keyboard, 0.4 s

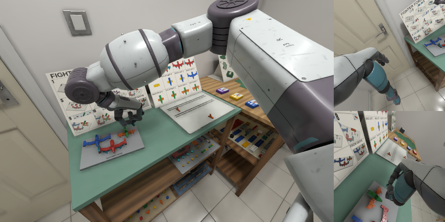R -153 373 423, 0 100 2, 85 -1 53, 0, tips 24 47 133, 28 69 136, 9 56 79. L -489 205 24, 0 100 0, 55 0 -83, 119, tips 22 14 152, 30 -130 154, 6 -130 154. Base. Head -34 36. Camera 449, 0 58 81, 100 0 0

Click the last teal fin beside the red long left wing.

R> a13 f6 s21 e6
